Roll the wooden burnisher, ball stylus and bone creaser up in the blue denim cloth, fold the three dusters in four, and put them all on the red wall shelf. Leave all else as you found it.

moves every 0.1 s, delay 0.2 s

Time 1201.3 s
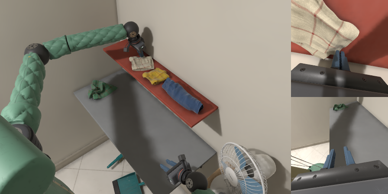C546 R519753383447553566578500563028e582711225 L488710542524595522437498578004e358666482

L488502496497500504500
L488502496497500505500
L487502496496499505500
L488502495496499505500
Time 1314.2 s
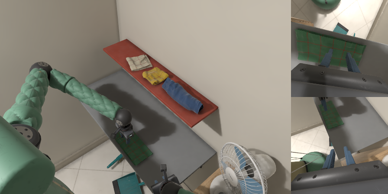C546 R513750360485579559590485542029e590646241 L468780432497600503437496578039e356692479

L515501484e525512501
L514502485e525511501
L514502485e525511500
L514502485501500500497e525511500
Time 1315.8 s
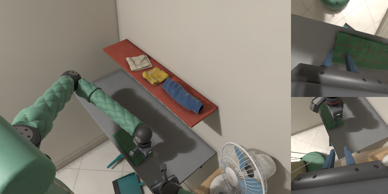C546 R513750360485579559590485542029e590646241 L492783411497600504437495578036e392706479

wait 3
L500499498
L500501498
L499503498499500499500
L499505499
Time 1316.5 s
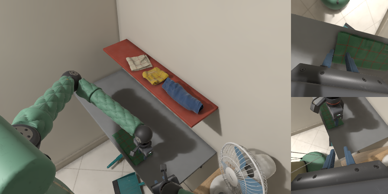C546 R513750360485579559590485542029e590646241 L493783410497600504437495578036e392707479

L499506499
L500506498
L500504498
L500502499499500500500
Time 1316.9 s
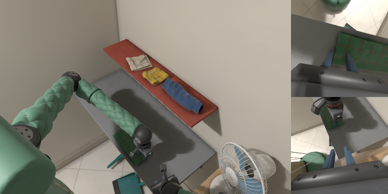C546 R513750360485579559590485542029e590646241 L492786410498600503437497578036e391708478

hold
L499499499500500500500
hold
hold
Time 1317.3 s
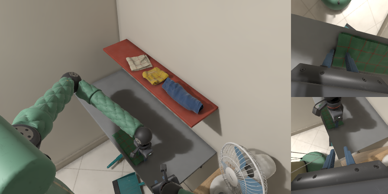C546 R513750360485579559590485542029e590646241 L493788410498600502437497578036e391709478

L500499499
L500501499e505499500
L500503499
L500504499
L499504499
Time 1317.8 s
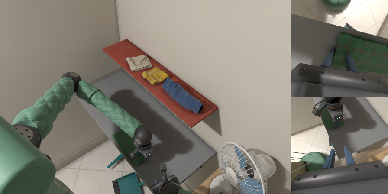C546 R513750360485579559590485542029e590646241 L493788410498600502437497578036e392708478

L499504499
L499504499
hold
L500499499
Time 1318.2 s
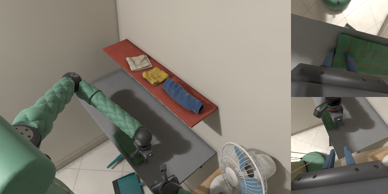C546 R513750360485579559590485542029e590646241 L493790410498600502437497578036e392709478

hold
hold
L499499499
hold
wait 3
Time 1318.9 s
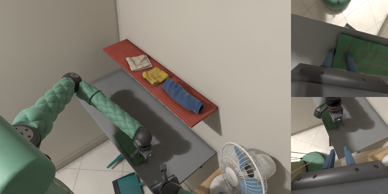C546 R513750360485579559590485542029e590646241 L493791410498600502437497578036e392709478

L500501499
hold
L499501499500500500495
hold
L498501500500500500492
L498501501
L498502501501500500495
L498501501
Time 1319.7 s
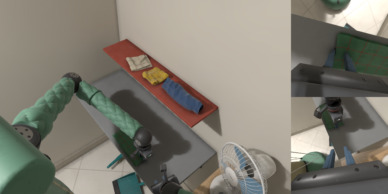C546 R513750360485579559590485542029e590646241 L492790410498600503437497578028e392709478

L498501501500500501496
L498502502500500501500
L498502501501500500497
L497501501501500500500
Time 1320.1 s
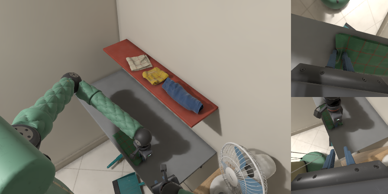C546 R513750360485579559590485542029e590646241 L492790411497600504437495578019e392709478

L498501501
L498501501
hold
hold
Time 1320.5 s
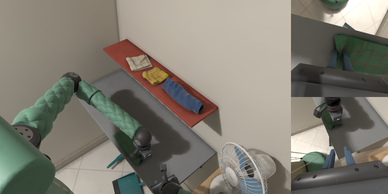C546 R513750360485579559590485542029e590646241 L491790412497600504437494578016e391709478

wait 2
L499502500
hold
L499502500500500501495
hold
L498501501501500500492
L498502501501500500500
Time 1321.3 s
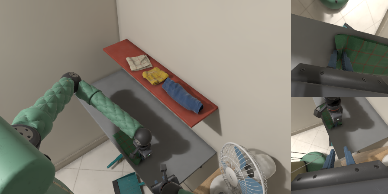C546 R513750360485579559590485542029e590646241 L491790412496600504437494578014e391709478

L498502501501500500497
L497502501
L497501501
L497501501500500501500
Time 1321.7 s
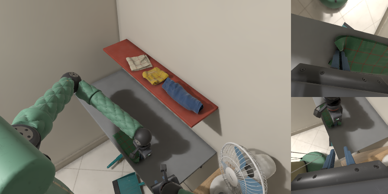C546 R513750360485579559590485542029e590646241 L491790412496600506437493578005e391709478

L498502502
L498502501501500501490
hold
L499501500
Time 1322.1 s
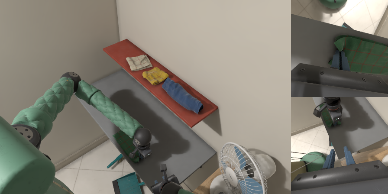C546 R513750360485579559590485542029e590646241 L490790413495600506438493578003e391709478

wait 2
L499500500
L499497500
L498492501499499499500
L498487501
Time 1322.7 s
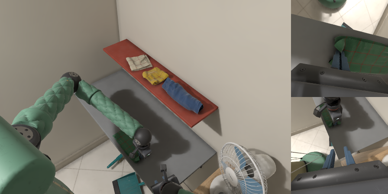C546 R513750360485579559590485542029e590646241 L490790413495600506438492578003e391709478

L497484502499500499500
L496483503498500499500
L494483506497500498500
L493483507497500498500
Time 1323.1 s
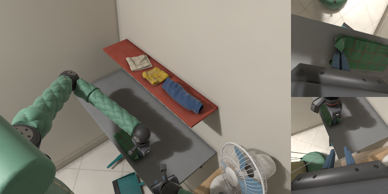C546 R513750360485579559590485542029e590646241 L489785414496600505437494578003e389707479

L493483508497500498500
L493485508497500497500
L493487508497500497500
L492487509496500497500
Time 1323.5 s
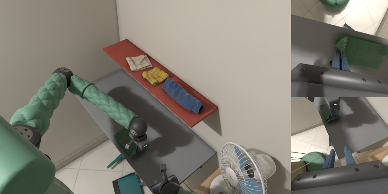C546 R513750360485579559590485542029e590646241 L487779417499600500437499578003e382702480

L492487509495500496500
L490489510495500496500
L491490509495500496500
L493491508496500497500
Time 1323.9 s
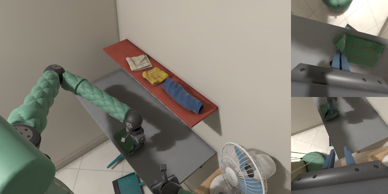C546 R513750360485579559590485542029e590646241 L483774422505600494437507578003e372698480

L495493505497500498500
L497496503
L499497500499500499500
L500498499
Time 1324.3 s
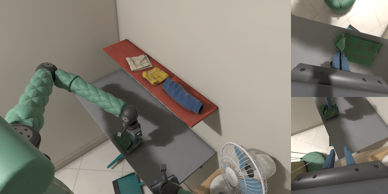C546 R513750360485579559590485542029e590646241 L480771425508599489438514577003e363694480

hold
hold
L498498500
L497498502499500499500
L494497506497500497500e490493499
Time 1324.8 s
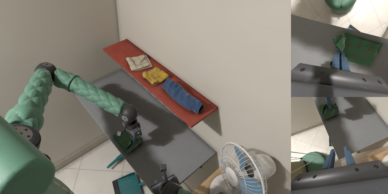C546 R513750360485579559590485542029e590646241 L480771425509599488438515577003e361694480

L491495510495499496500
L489495513494499495500
L487496514493500494500
L487498515493500494500
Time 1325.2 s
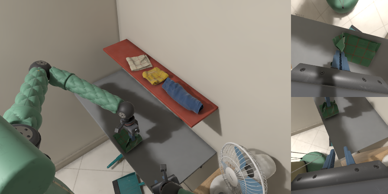C546 R513750360485579559590485542029e590646241 L478770429513598484438521576003e356691479

L487501515493500494500
L488504514493500494500
L488505514492500494500
L488507514492500494500
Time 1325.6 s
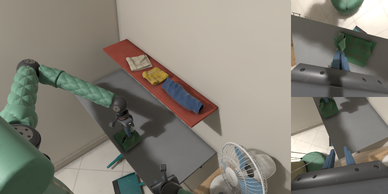C546 R513750360485579559590485542029e590646241 L472770435521594474441534573003e343686476

L489508513493500494500
L489510513493500494500
L489511512493500494500
L489513512493500494500
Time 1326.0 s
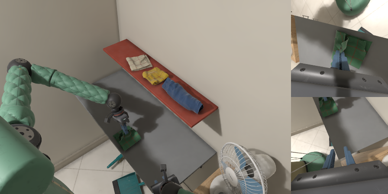C546 R513750360485579559590485542029e590646241 L467774441529589464444546569003e334683473

L491513510493500494500
L492512508493500494500
L493510507493500495500
L495507505495500497500
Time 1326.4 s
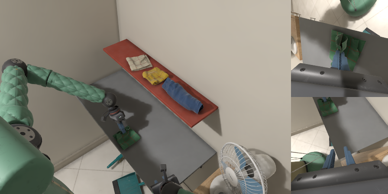C546 R513750360485579559590485542029e590646241 L463780447537582455449558564003e329682471

L498504502497500498500
hold
L499499498
hold
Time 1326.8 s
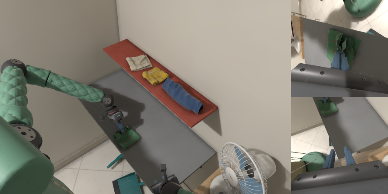C546 R513750360485579559590485542029e590646241 L462783449540577450452564560003e328682470

hold
hold
L500499499499500499500
L499500500
L498502501497500498500
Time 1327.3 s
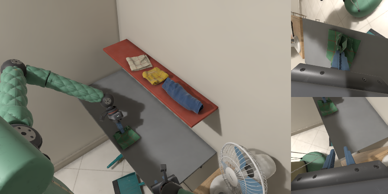C546 R513750360485579559590485542029e590646241 L461783448540577450452564560003e327682470

L498503502495500496500
L498504502495500495500
L498503502495499496500
L498502501496499497500
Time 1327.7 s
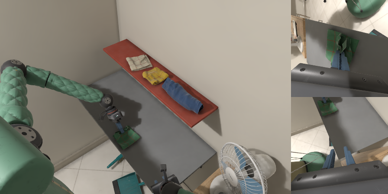C546 R513750360485579559590485542029e590646241 L461785450543572446455569556003e327683470

L499500501498500498500
hold
hold
hold
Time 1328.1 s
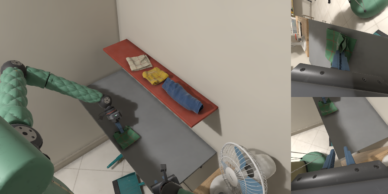C546 R513750360485579559590485542029e590646241 L460786450546568443457573553003e327684470

hold
L499498498500500500513
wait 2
L500498499
hold
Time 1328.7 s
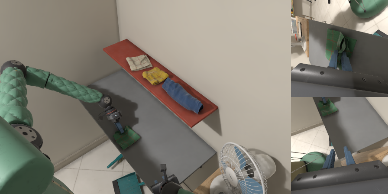C546 R513750360485579559590485542029e590646241 L460786450546568443457573553016e327683470

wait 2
L499498500
L497498501
L495497504
L493497507
L492497510
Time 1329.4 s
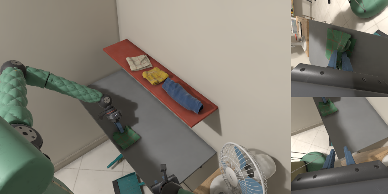C546 R513750360485579559590485542029e590646241 L460786451546568443457573553016e326683470

L491497511501501501500
L490497512
L490496511
L491495509503500502500
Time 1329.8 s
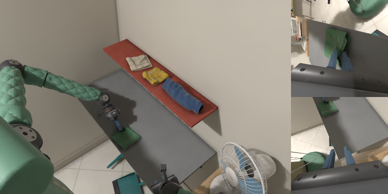C546 R513750360485579559590485542029e590646241 L456785455546568443457573553016e325682469

L493492507506500504500
L496489503509500507500
L497488501511500509500
L497487500511500508500
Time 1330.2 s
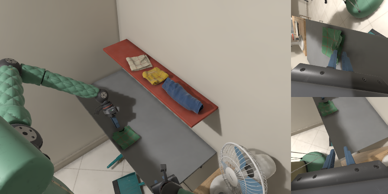C546 R513750360485579559590485542029e590646241 L453784459543572446455569557016e322679468

L497488500511500508500
L498491500508500506500
L500494499504500503500
hold
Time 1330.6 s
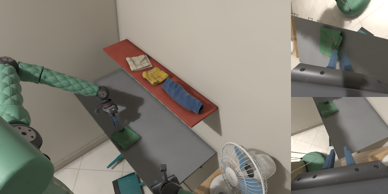C546 R513750360485579559590485542029e590646241 L451779460534584458447554566016e321676468

hold
hold
L500499498501500501500
L501499497503500502508
L503499495506500504500
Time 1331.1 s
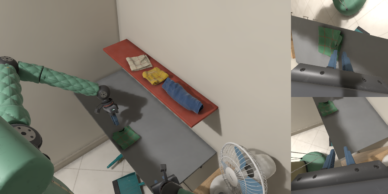C546 R513750360485579559590485542029e590646241 L452778460531587461446550568016e321676468

L504499494508500506516
L505500493510500508500
L505500492511500509508
L506500491512500509500e523512509
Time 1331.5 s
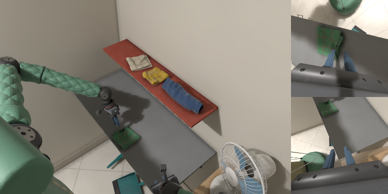C546 R513750360485579559590485542029e590646241 L453778459526591467443542571032e323677469

L506501493512500509504e524510510
L506503493511500508500e525514509
L505507493510500508500e524517508
L504510493508500507500e523517507
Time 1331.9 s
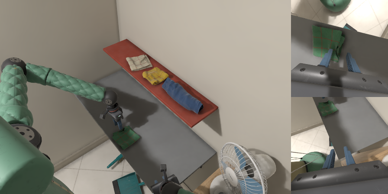C546 R513750360485579559590485542029e590646241 L455779456514597483439522576044e330681472

L503511494506500505500e520513506
L502511496504500503500
L501509498
L500505498
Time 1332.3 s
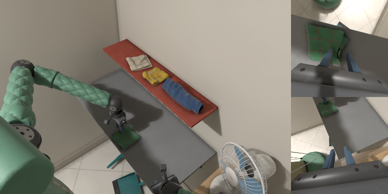C546 R513750360485579559590485542029e590646241 L457784454504600494437507578044e337686474

L499502498
hold
L500499499
hold
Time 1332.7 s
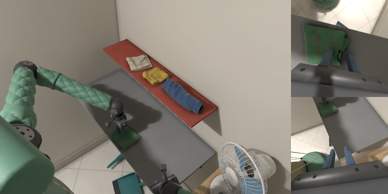C546 R513750360485579559590485542029e590646241 L457787454503600496437505578044e339688475

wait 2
L500500499
L500502499
L499503499
L499503499
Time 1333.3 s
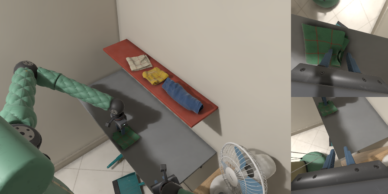C546 R513750360485579559590485542029e590646241 L458787454503600495437506578044e339688475

L500503499
L500504499
L500504499
L499503499
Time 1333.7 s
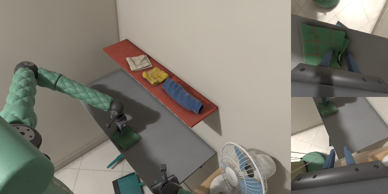C546 R513750360485579559590485542029e590646241 L458789454503600495437506578044e340689475

L500498499
hold
hold
hold
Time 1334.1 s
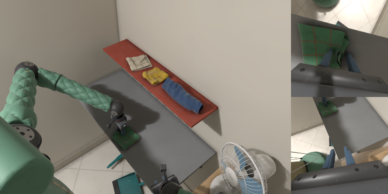C546 R513750360485579559590485542029e590646241 L458790454503600496437506578044e340689475

hold
L499499498
hold
hold
L500500499
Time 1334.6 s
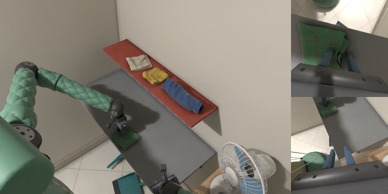C546 R513750360485579559590485542029e590646241 L458790454503600495437506578044e340689475

L500501499
L499501499500500500497
L500502498
L500502497500500500493
L501501496
L501501497499500500496
L501502496
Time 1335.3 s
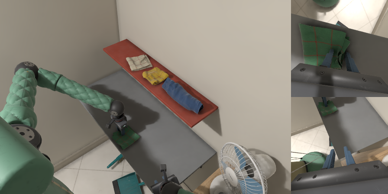C546 R513750360485579559590485542029e590646241 L458790453504600496437506578037e340689475

L501502497500500499494
L501501496
L501501496499500500497
L502502496499501500500
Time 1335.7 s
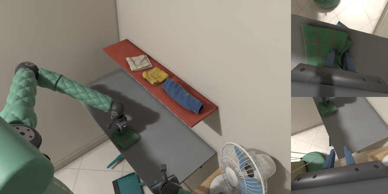C546 R513750360485579559590485542029e590646241 L458790453504600495437507578027e340689475

L501502497500501500496
L501501496500500499500
L501501496
hold
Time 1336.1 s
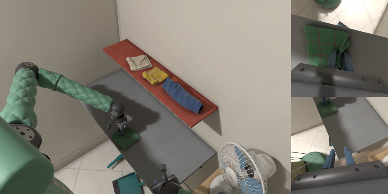C546 R513750360485579559590485542029e590646241 L459790452505600494438508578020e341690475

hold
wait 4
L500502498500500500495
L501502498
L501501497499500500490
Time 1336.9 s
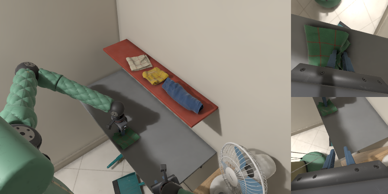C546 R513750360485579559590485542029e590646241 L459790451506600494438509578020e340690475

L501501497
L501502497499500500495
L501502496
L501502496500500499500
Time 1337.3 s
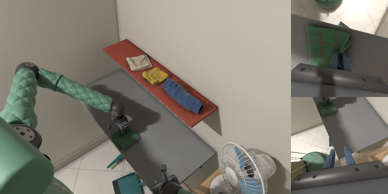C546 R513750360485579559590485542029e590646241 L460790451506600492437510577006e341690475

L502501496
L501501496499500499500
L501501497499500500490
L500501498
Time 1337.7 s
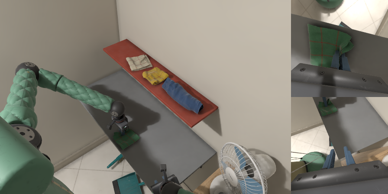C546 R513750360485579559590485542029e590646241 L461790450507599492438511577005e341690475

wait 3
L500500498
L500497497501501500500
L501491497
L502486496502500501500
